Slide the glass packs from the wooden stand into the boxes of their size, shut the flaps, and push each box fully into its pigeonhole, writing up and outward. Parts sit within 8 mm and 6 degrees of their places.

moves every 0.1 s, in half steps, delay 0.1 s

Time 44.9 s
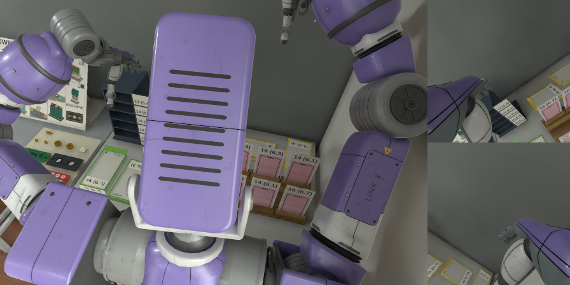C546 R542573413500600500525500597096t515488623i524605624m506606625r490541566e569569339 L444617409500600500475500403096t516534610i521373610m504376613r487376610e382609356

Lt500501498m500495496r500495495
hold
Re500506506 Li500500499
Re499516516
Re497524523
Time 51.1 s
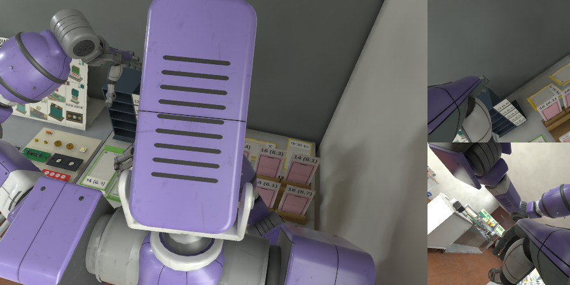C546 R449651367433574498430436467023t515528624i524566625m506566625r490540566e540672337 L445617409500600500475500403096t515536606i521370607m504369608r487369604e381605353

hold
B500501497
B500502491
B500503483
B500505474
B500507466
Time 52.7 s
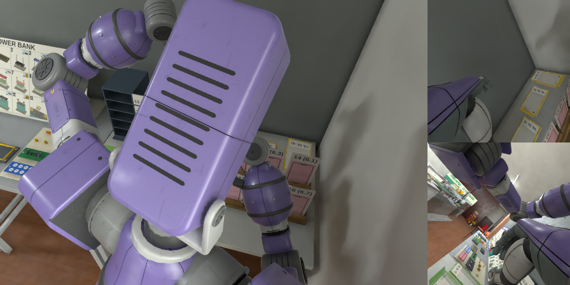C546 R480651382440574530423436505023t515528624i524566625m506566625r490540566e545672313 L496616421500600500432500427096t515536606i521370607m504369608r487369604e410605400

B501516418
B501516419
B500516420
B500516422
B500515427
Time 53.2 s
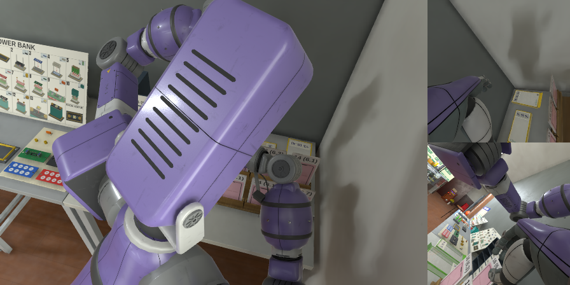C546 R501651383453574547428436528023t515528624i524566625m506566625r490540566e542672298 L529617415500600500413500451096t515536606i521370607m504369608r487369604e441605422

B500515428
B500513434
B500512439
B500511446
B500510451
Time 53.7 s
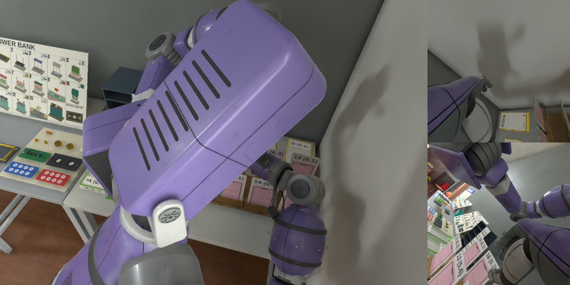C546 R518651379466574558438436546023t515528624i524566625m506566625r490540566e536672286 L553617403500600500403500475096t515536606i521370607m504369608r487369604e471605432

B500508459
B500507466
B499506473
B499504482
B500502490
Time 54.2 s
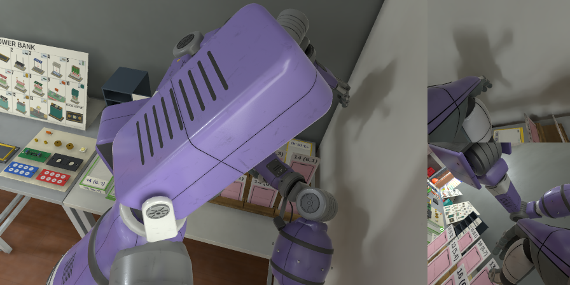C546 R527651375474574562444436553023t515528624i524566625m506566625r490540566e531672280 L564617395500600500401500488096t515536606i521370607m504369608r487369604e489605434

hold
hold
hold
hold
L496520518500502497500t500496505i500505505m500505505r500505505
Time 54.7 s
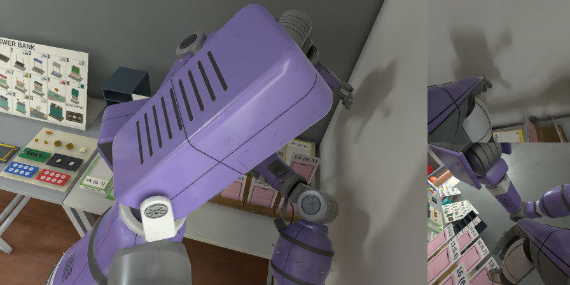C546 R528651375475574562445436554023t515528624i524566625m506566625r490540566e531672279 L565617393500600500401500489096t515536606i521370607m504369608r487369604e491605434

L495544540500506494500t500490509i500510509m500511509r500510509
L492570559498510493500t500489509i500511510m500512510r500512509
L490586574500510492500t500491506i500513509m500513509r500512509
L488594581500510489500t500493504i500508505m500511507r500511507
L488596584500512489500i500508504m500506503r500505503
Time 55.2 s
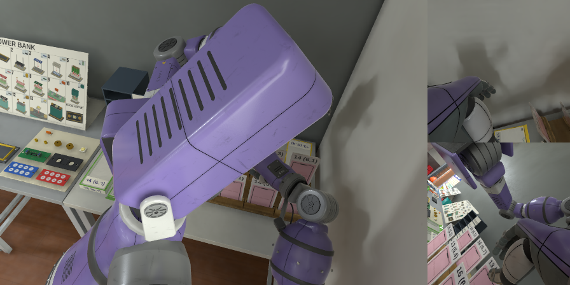C546 R528651375475574562445436554023t515528624i524566625m506566625r490540566e531672279 L564633408506600500400506497096t515524617i521385619m504385621r487384616e475610437

L491596584500512489500t500496502m500503501r500503502
L494598584501512490500t500495503m500501501
L501600582503514491500t500496502i500505502m500504501
L511600578504514493500t500506497i500500501m500500501
L526604573507514496500t500499500i500498499m500499500
